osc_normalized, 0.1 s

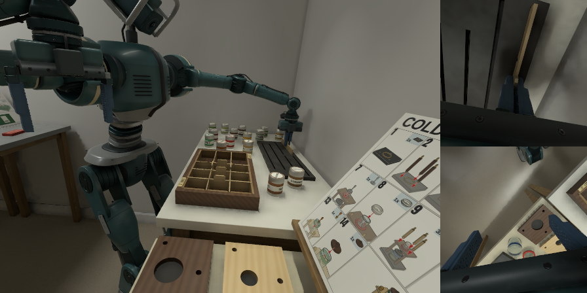R 258 -361 263, -1 0 -100, 26 97 0, 110. L 539 505 39, 0 0 -100, 92 40 -1, 4. Base. Camera 649 -575 347, -39 86 -32, 90 43 5

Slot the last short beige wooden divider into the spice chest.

[0.000, 0.000, 0.000, 0.000, 0.000, 0.000, -1.00, 0.001, -0.003, 0.063, 0.000, 0.000, 0.000, 0.99, 0.000, 0.000, 0.000]
